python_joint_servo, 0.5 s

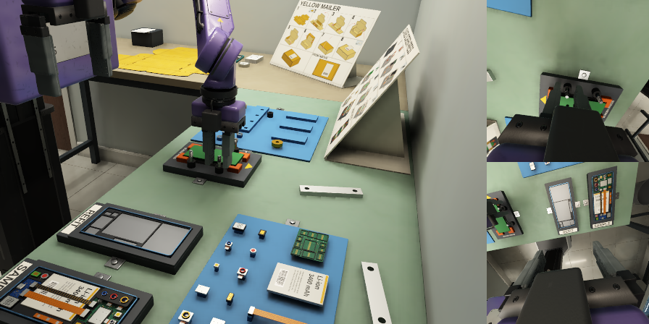R joints 158 66 46 123 81 116 -170, 381 -272 259, 0 0 -100, 0 -100 0, 94. L joints 121 -6 42 83 -26 -61 -14, 491 -35 44, 1 0 -100, -100 -1 -1, 28. Torso joints 698. Base. Camera 767 -700 411, -28 84 -46, 94 34 4
right.servo_j([2.754, 1.159, 0.797, 2.155, 1.417, 2.029, -2.974])
right.gripper.move(0.094)
left.servo_j([2.115, -0.112, 0.740, 1.451, -0.451, -1.072, -0.246])
left.gripper.move(0.028)
torso.move(0.698)
base.move(0.000, 0.000, 0.000)

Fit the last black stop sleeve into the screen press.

right.servo_j([2.755, 1.159, 0.797, 2.155, 1.417, 2.030, -2.975])
left.servo_j([2.263, 0.195, 0.670, 1.722, -0.537, -1.056, -0.342])
